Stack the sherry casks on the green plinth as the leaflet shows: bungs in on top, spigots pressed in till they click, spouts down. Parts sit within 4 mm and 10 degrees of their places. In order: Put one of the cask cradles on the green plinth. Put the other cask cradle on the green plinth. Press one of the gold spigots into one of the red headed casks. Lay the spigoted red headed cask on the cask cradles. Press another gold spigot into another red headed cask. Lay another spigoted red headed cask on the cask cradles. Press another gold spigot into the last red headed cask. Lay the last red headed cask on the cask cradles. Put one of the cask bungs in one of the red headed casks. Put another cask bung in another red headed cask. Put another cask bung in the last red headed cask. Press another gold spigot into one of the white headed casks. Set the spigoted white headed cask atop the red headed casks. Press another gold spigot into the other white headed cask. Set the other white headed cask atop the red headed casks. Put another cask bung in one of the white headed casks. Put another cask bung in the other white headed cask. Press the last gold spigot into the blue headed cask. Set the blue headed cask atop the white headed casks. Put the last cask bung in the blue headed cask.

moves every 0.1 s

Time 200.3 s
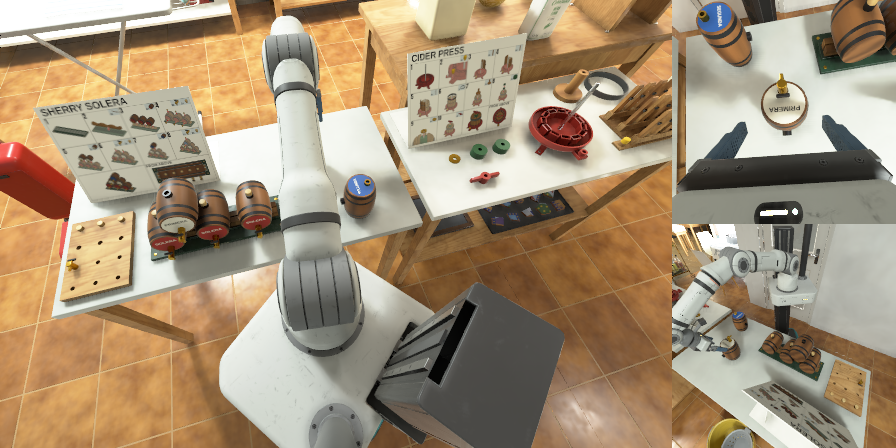C561 R474671434510585448402500481108e480585379 E445561

hold
hold
R500503499
R500507498
R500513496
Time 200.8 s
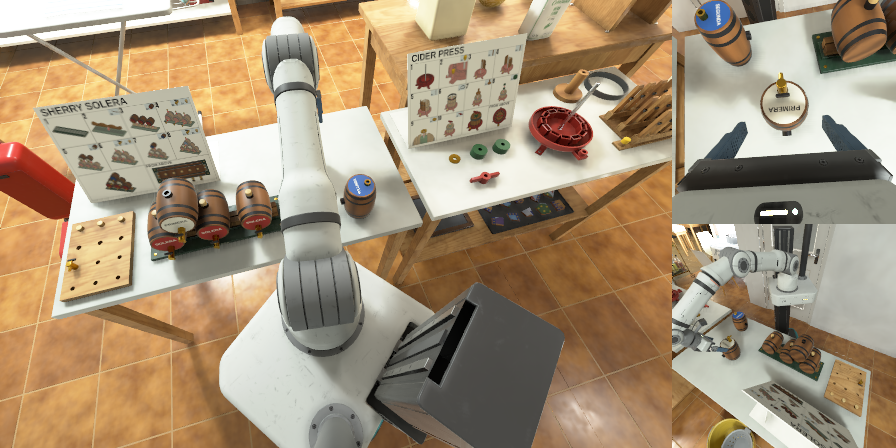C561 R474672434510585448402500481108e480585379 E445561

R501518493
R501524490500499500500
R502526487
R502526486
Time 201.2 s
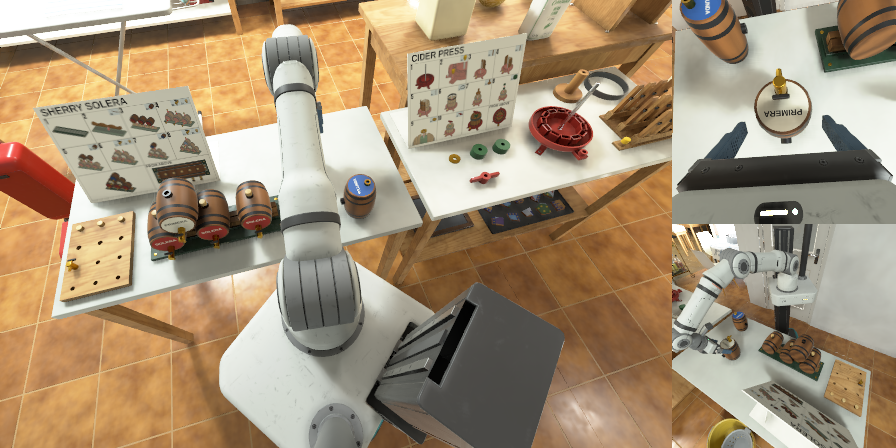C561 R474681430510585448402500480108e480586379 E445561

R503524486
R503520488
R502516490
R501510493
